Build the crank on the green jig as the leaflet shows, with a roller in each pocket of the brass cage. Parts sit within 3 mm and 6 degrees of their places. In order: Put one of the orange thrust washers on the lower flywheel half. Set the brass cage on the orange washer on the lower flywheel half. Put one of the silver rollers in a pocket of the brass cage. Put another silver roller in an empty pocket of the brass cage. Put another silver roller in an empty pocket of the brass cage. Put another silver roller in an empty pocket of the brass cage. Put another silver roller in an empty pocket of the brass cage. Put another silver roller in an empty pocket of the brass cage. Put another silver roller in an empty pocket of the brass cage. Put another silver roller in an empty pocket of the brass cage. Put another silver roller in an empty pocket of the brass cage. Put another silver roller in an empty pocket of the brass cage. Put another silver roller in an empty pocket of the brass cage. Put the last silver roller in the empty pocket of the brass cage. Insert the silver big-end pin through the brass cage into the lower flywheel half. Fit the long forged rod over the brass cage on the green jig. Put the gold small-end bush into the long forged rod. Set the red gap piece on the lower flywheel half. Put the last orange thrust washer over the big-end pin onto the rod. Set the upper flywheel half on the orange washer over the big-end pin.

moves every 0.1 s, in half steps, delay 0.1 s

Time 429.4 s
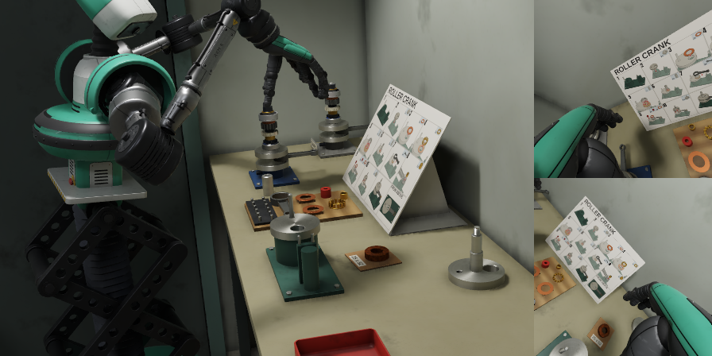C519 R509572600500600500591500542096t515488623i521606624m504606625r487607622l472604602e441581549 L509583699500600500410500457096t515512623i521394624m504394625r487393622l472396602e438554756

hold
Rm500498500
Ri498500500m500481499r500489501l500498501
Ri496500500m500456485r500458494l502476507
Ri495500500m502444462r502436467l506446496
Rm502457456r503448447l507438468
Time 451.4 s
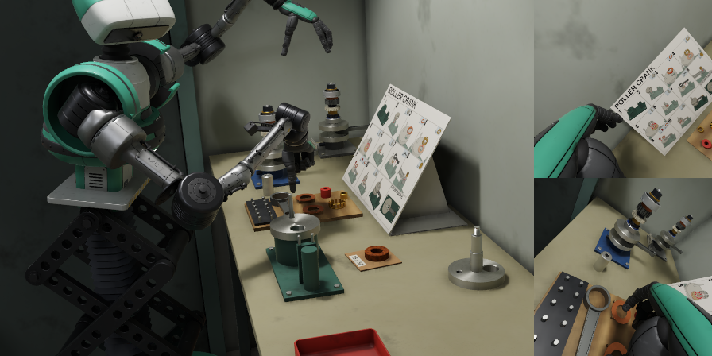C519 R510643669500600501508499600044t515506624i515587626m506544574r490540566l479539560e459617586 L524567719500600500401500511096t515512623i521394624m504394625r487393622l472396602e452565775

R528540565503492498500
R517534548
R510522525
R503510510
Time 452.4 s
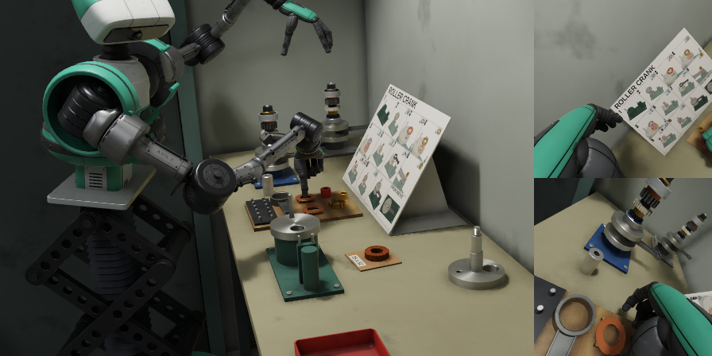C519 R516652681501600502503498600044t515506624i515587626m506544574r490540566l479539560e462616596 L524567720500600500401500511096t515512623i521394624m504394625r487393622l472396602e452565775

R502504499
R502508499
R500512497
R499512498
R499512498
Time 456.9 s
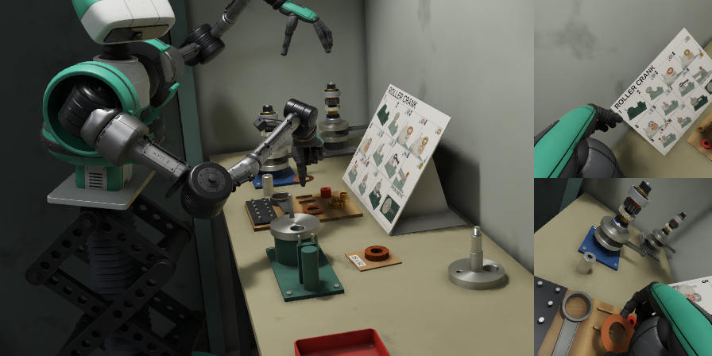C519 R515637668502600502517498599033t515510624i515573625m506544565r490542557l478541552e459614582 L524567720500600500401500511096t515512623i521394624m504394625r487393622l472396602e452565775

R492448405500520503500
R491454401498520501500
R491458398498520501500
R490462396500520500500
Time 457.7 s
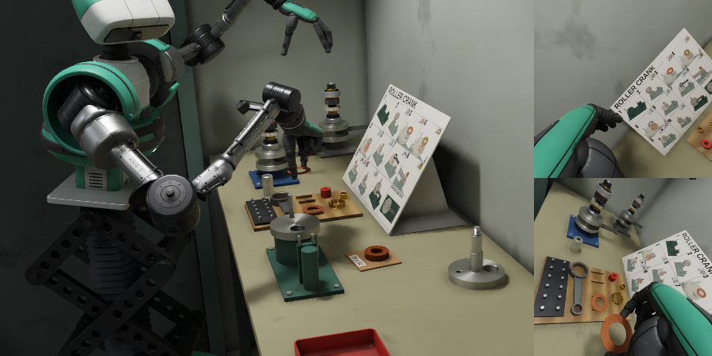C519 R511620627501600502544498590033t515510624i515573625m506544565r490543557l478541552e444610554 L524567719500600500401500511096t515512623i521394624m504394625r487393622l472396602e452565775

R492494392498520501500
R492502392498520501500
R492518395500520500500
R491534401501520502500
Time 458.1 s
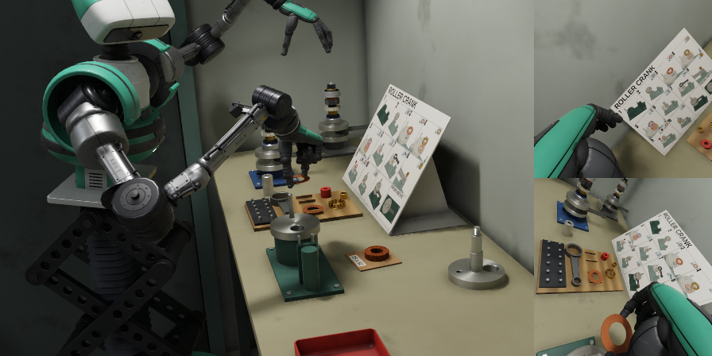C519 R509620605502600501556498583033t515510624i515573625m506544565r490543557l478541552e430606543 L524567719500600500401500511096t515512623i521394624m504394625r487393622l472396602e452565775

R491552421500520500500
R494560444498516501500
R498558471498510501500
R500544487
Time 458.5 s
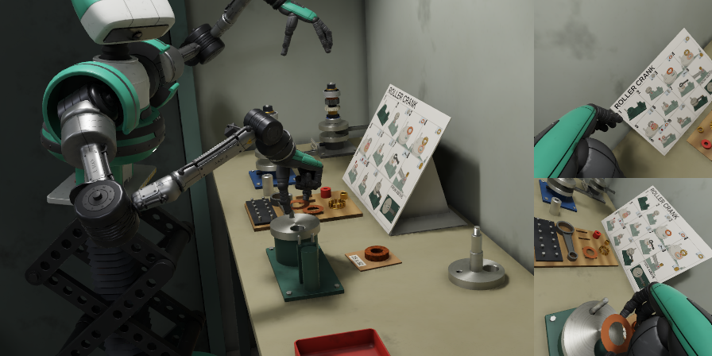C519 R508630590501600501566498575033t515510624i515573625m506544565r490543557l478541552e419605539 L524567719500600500401500511096t515512623i521394624m504394625r487393622l472396602e452565775

R500524497
R500508500
hold
hold
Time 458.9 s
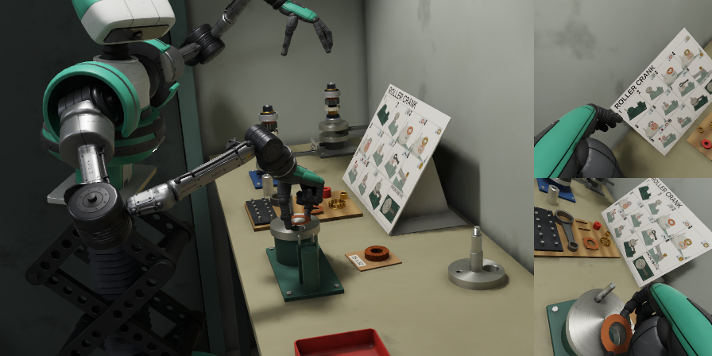C519 R508635589501600501567498574033t515510624i515573625m506544565r490543557l478541552e418606539 L524567719500600500401500511096t515512623i521394624m504394625r487393622l472396602e452565775

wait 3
R499500498
R498504497
R498508494
R499510496
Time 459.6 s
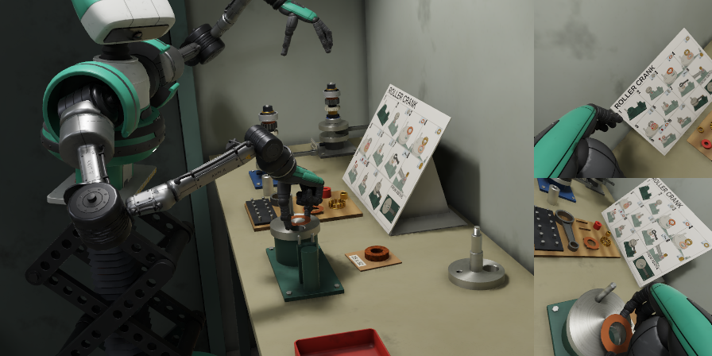C519 R508635589501600501567498574033t515510624i515573625m506544565r490543557l478541552e417606539 L524567719500600500401500511096t515512623i521394624m504394625r487393622l472396602e452565775

R499510498
R498510501
R498512501
R500498500
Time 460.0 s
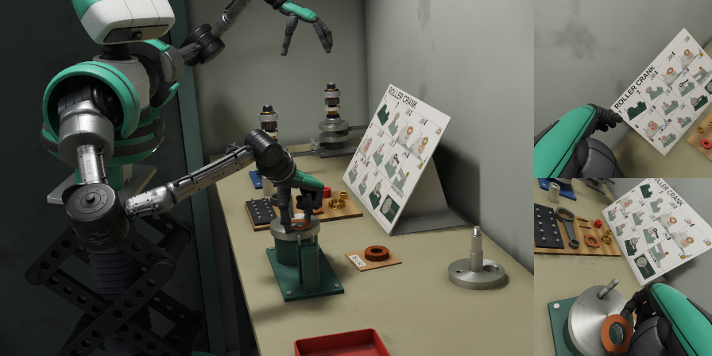C519 R508637588502600501567498574033t515510624i515573625m506544565r490543557l478541552e417606539 L524567719500600500401500511096t515512623i521394624m504394625r487393622l472396602e452565775

hold
hold
hold
hold
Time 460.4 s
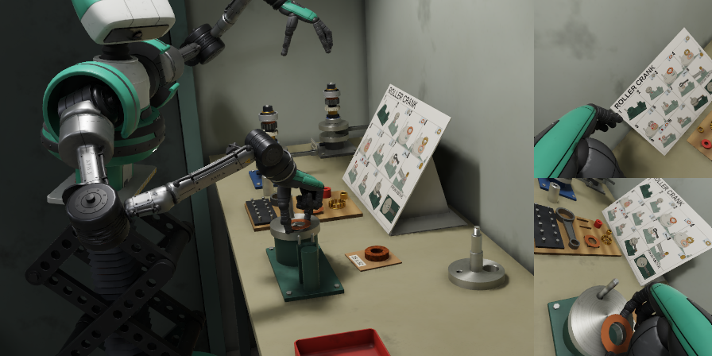C519 R508637588501600501567498574034t515510624i515573625m506544565r490543557l478541552e417606539 L524567719500600500401500511096t515512623i521394624m504394625r487393622l472396602e452565775

hold
hold
R500498500
hold
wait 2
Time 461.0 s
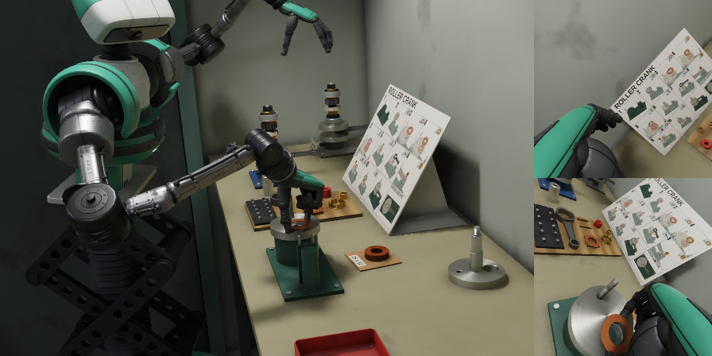C519 R508637588501600501567498574034t515510624i515573625m506544565r490543557l478541552e417606539 L524567719500600500401500511096t515512623i521394624m504394625r487393622l472396602e452565775

R497498500
hold
hold
R500500500
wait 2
Rt500504500i500496500
Rt500499500i500499500
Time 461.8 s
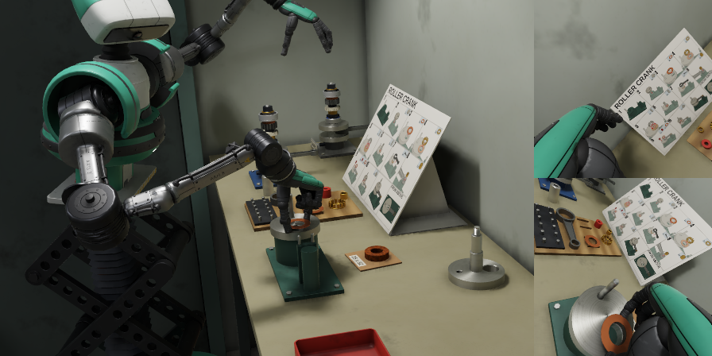C519 R508636588501600501567498574034t515510624i515573625m506544565r490543557l478541552e417606538 L524567719500600500401500511096t515512623i521394624m504394625r487393622l472396602e452565775

Ri500501500
Rt500498500i500502500
Rt500498500i500503500
Rt500497500i500503500
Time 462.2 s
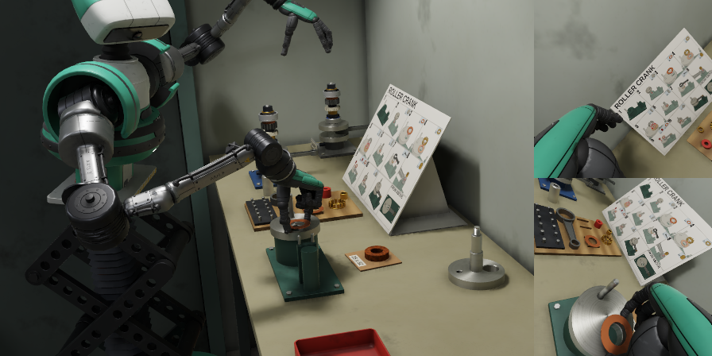C519 R508636588501600501567498574037t515508624i515575625m506544565r490543557l478541552e417606538 L524567719500600500401500511096t515512623i521394624m504394625r487393622l472396602e452565775

Rt500495500i500510500m500499504r500500502l500499502
Rt500498500m500500506r501497504l501498503
Rt500501500m500500506l501499505
Rt500503500m500500505r500499502
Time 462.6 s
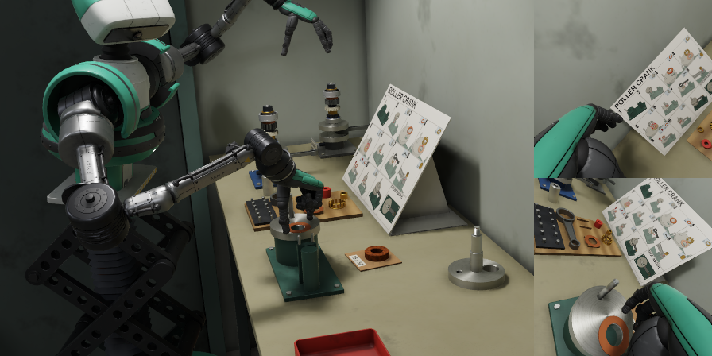C519 R508636588501600501567498574044t515505624i515585625m506544570r490540561l479539555e417606538 L524567719500600500401500511096t515512623i521394624m504394625r487393622l472396602e452565775

Rm500500504r500500502l500500503
Rr500500502
Rr500500502l500500502
Rr500500502
R500492500r500500502
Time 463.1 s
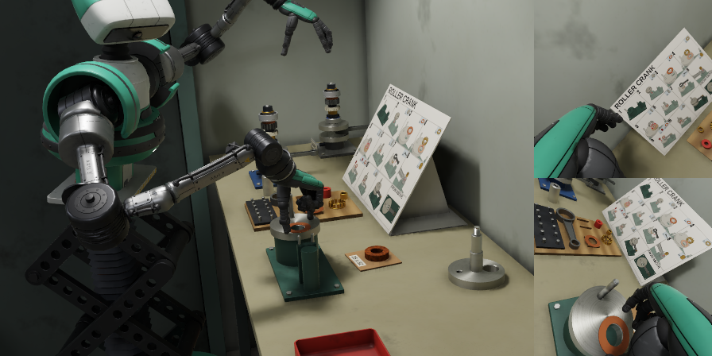C519 R508636588501600501567498574042t515507624i515585625m506544574r490540564l479539559e417606538 L524567719500600500401500511096t515512623i521394624m504394625r487393622l472396602e452565775

R500482500r500500502
R500480500r500500502
R500488500
hold
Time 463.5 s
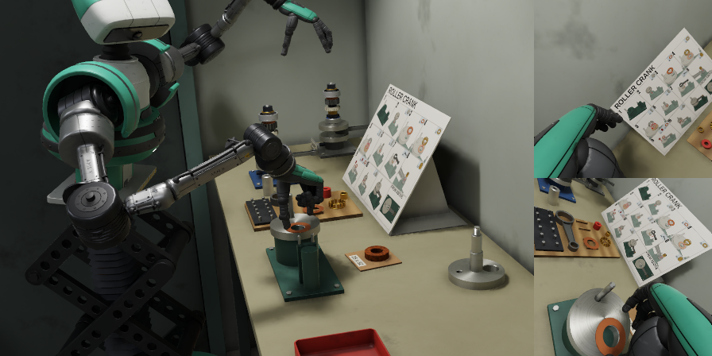C519 R508634589501600501567498574042t515507624i515585625m506544574r490540566l479539559e417605538 L524567719500600500401500511096t515512623i521394624m504394625r487393622l472396602e452565775

hold
R501476504t500503500i500497500
R504452512t500505500i500495500
R513438536500502500500
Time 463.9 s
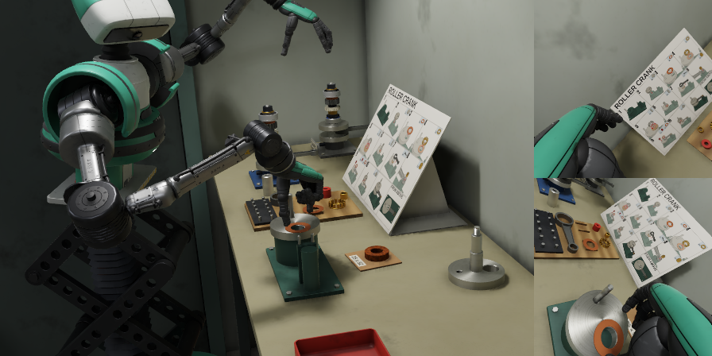C519 R508629589501600501567498574039t515509624i515583625m506544574r490540566l479539559e419605538 L524567719500600500401500511096t515512623i521394624m504394625r487393622l472396602e452565775

R521442562t500501500i500498500
R529462586498504501500t501506500i501494500m500500498r500500498l500500499
R535486597t500499500i500499500m500500501r499500500l500499500
R536508601500504500500t500505500i500495500m500500499r500500499l500500499
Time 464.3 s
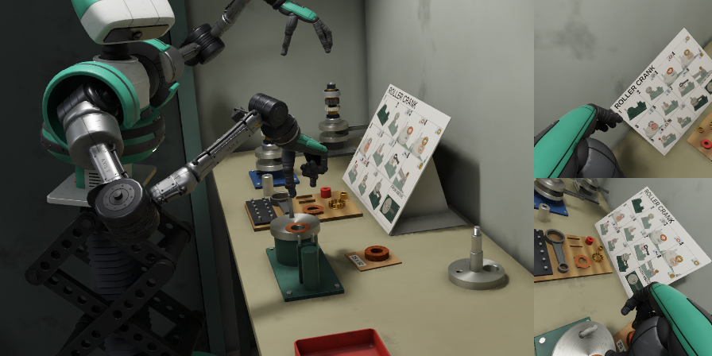C519 R513621605500600500568499573032t515514624i515578625m506544573r490540565l478539559e434607545 L524567719500600500401500511096t515512623i521394624m504394625r487393622l472396602e452565775

R536520601t500499500i500503500m500500501r500500501l500500501
R535530600
R535536600499504498500i500503500
R534540598
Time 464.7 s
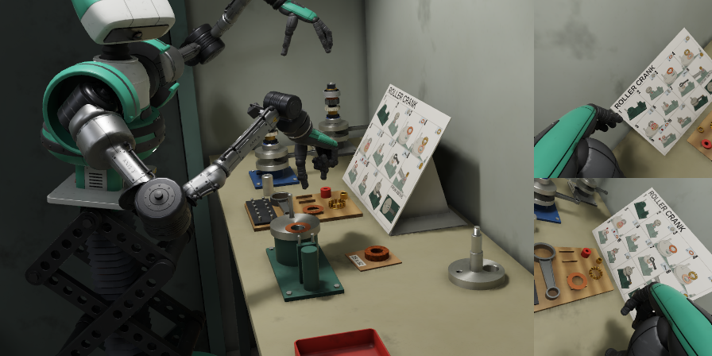C519 R521627625500600500570500572034t515513624i515580625m506544574r490540566l478539560e446612558 L524567719500600500401500511096t515512623i521394624m504394625r487393622l472396602e452565775

R534544595502504499500
R534548593502504499500
R533552594
R531554592
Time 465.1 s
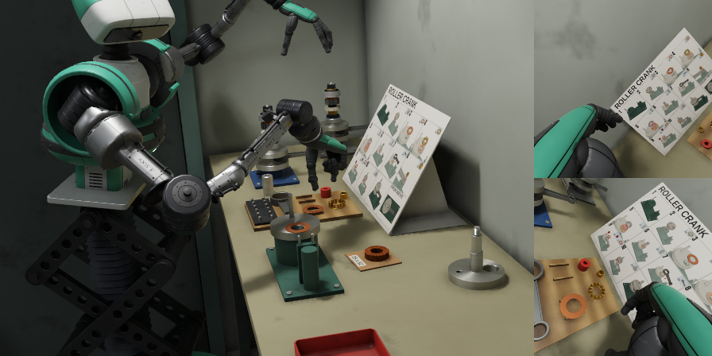C519 R528636644500600500571500570034t515513624i515580625m506544574r490540566l478539560e454615572 L524567719500600500401500511096t515512623i521394624m504394625r487393622l472396602e452565775

R532556589499504498500
R529558579
R524554570502504499500
R519548551
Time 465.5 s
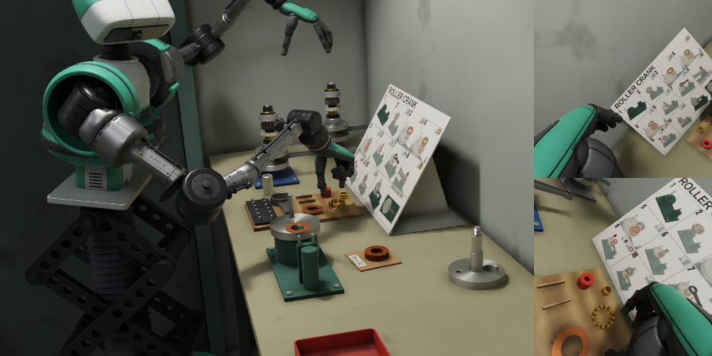C519 R534647661500600499573501569034t515513624i515580625m506544574r490540566l478539560e459617586 L524567720500600500401500511096t515512623i521394624m504394625r487393622l472396602e452565775

R513538533
R505524513
hold
hold
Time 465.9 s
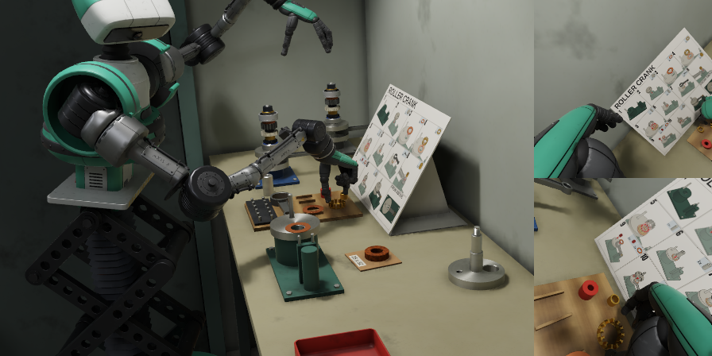C519 R535652665500600500573500568034t515513624i515580625m506544574r490540566l478539560e459618590 L524567719500600500401500511096t515512623i521394624m504394625r487393622l472396602e452565775

hold
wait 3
R500510500
R500520500
R498522501
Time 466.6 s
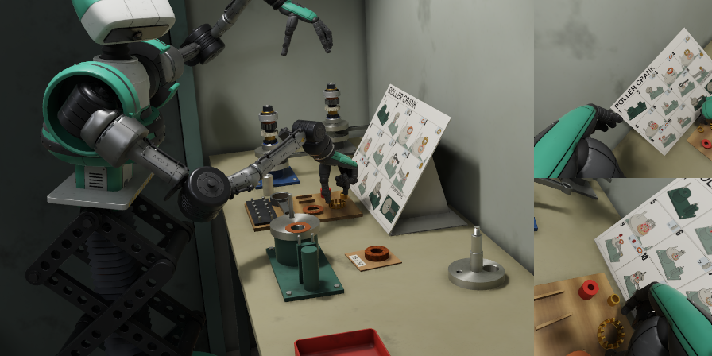C519 R535654665500600500573500568034t515513624i515580625m506544574r490540566l478539560e459619590 L524567719500600500401500511096t515512623i521394624m504394625r487393622l472396602e452565775

R500516500
R500508500
hold
hold
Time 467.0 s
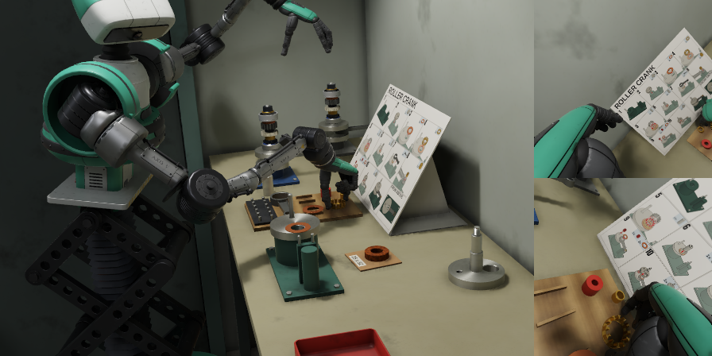C519 R535657665500600500573500568034t515513624i515580625m506544574r490540566l478539560e458619590 L524567719500600500401500511096t515512623i521394624m504394625r487393622l472396602e452565775

Rt500503500i500497500
Rt500506500i500495500
Ri500495500
Rt500505500i500495500
Rt500504500i500495500
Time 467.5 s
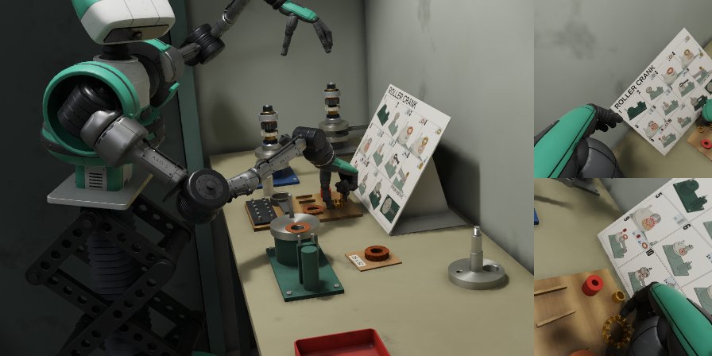C519 R535657665500600500573500568026t515518624i515575625m506544574r490540566l478539560e458619590 L524567719500600500401500511096t515512623i521394624m504394625r487393622l472396602e452565775

Rt500504500i500495500
Rt500501500i500498500
Rt500505499i500494499m500500498r500500498l501500498
Rt501508498i501491498m500500497r500500497
